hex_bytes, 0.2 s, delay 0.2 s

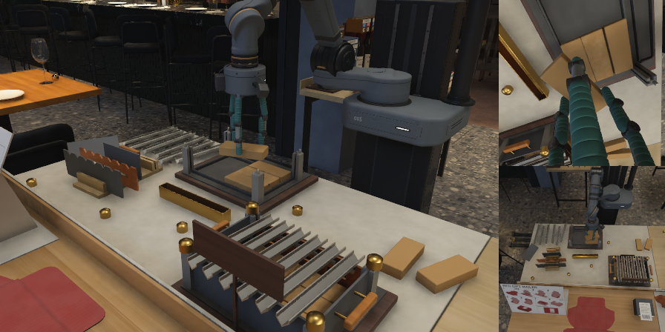R -10 394 1005, 0 100 0, 34 0 94, 68. Base. Camera 544, 0 41 91, 100 0 0

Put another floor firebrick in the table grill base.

9C78BC8E27FF80299C87E800800800
